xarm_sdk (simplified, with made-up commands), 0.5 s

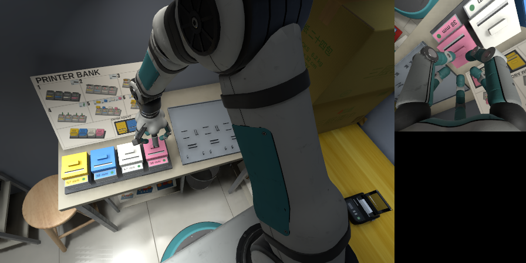R 550 56 144, 0 0 -100, 98 -21 0, 40, tips 0 -28 147, 27 -9 147, 16 23 147, -16 23 147, -27 -9 147. Base. Camera 148 174 815, 44 -34 -83, -49 -87 10
arm.set_servo_cartesian([550.5, 56.4, 144.5, 179.9, -0.1, 77.9])
arm.set_gripper_position(214)
arm.move_thumb(0.0, -27.7, 146.6)
arm.move_index(27.2, -8.7, 146.8)
arm.move_middle(16.2, 22.8, 146.9)
arm.move_ring(-16.1, 23.0, 146.6)
arm.move_little(-27.1, -8.7, 146.6)
base.move(0.0, 0.0, 0.0)

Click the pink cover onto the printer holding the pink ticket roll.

arm.set_servo_cartesian([550.8, 56.6, 150.3, 180.0, -0.1, 77.9])
arm.set_gripper_position(213)
arm.move_thumb(0.0, -27.3, 146.6)
arm.move_index(26.8, -8.6, 146.8)
arm.move_middle(16.9, 23.4, 146.3)
arm.move_ring(-16.7, 23.4, 145.9)
arm.move_little(-27.4, -8.8, 146.6)
base.move(0.1, 0.0, 0.0)
